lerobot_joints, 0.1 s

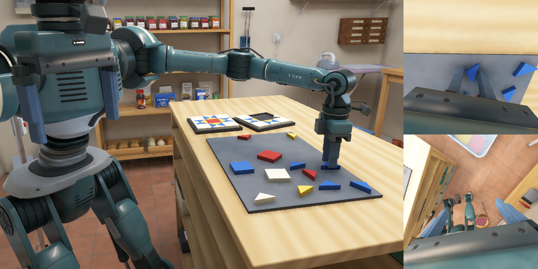R joints 129 55 -102 118 -61 98 -117, 355 -217 253, 0 0 -100, 0 -100 0, 110. L joints 83 38 -87 51 -94 86 44, 602 352 31, 0 0 -100, 51 -86 0, 34. Torso joints 405. Base. Camera 725 -475 376, -51 79 -33, 84 54 -2
{"right_j1.pos": 129.2, "right_j2.pos": 54.8, "right_j3.pos": -101.9, "right_j4.pos": 117.6, "right_j5.pos": -60.7, "right_j6.pos": 97.9, "right_j7.pos": -117.5, "right_grip.pos": 100, "left_j1.pos": 83.2, "left_j2.pos": 37.7, "left_j3.pos": -86.6, "left_j4.pos": 51.4, "left_j5.pos": -93.8, "left_j6.pos": 86.0, "left_j7.pos": 44.2, "left_grip.pos": 31, "t1.pos": 404.8, "forward.pos": 0.0, "left.pos": 0.0, "turn_left.pos": 0.0}

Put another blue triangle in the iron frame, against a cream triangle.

{"right_j1.pos": 129.2, "right_j2.pos": 54.8, "right_j3.pos": -101.9, "right_j4.pos": 117.6, "right_j5.pos": -60.7, "right_j6.pos": 97.9, "right_j7.pos": -117.5, "right_grip.pos": 100, "left_j1.pos": 83.2, "left_j2.pos": 37.4, "left_j3.pos": -86.5, "left_j4.pos": 50.5, "left_j5.pos": -93.5, "left_j6.pos": 86.3, "left_j7.pos": 43.7, "left_grip.pos": 16, "t1.pos": 404.8, "forward.pos": 0.1, "left.pos": -0.1, "turn_left.pos": 0.0}
